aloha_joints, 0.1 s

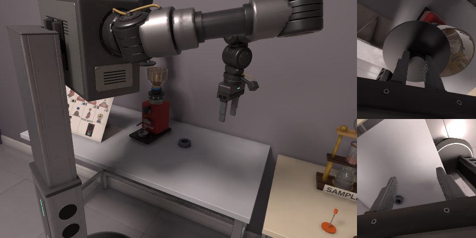R joints 112 51 -118 132 -73 3 68, 400 -330 348, 0 0 -100, -98 -17 0, 67. L joints 122 41 -120 121 -71 16 26, 459 289 419, 0 0 -100, 64 -77 1, 25. Torso joints 910. Base. Camera -289 -832 703, 61 67 -42, 76 -65 6
[2.134, 0.709, -2.094, 2.107, -1.235, 0.287, 0.458, 0.22, 1.955, 0.897, -2.059, 2.300, -1.279, 0.056, 1.179, 0.61, 0.910, 0.000, 0.000, 0.000]

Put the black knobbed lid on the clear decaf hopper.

[2.099, 0.635, -2.080, 2.031, -1.226, 0.297, 0.462, 0.00, 1.954, 0.897, -2.059, 2.299, -1.279, 0.056, 1.177, 0.61, 0.910, 0.000, 0.000, 0.000]
